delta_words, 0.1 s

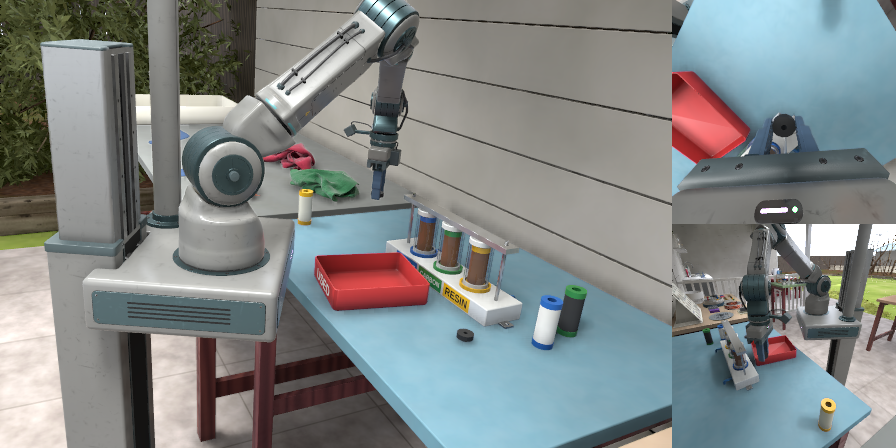R 134 402 1371, -1 100 0, 28 0 96, 31. Base. Camera 557, 3 34 94, 100 -7 0

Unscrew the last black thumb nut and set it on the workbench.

R left 8 down 17 away 3 cw 10 close 5
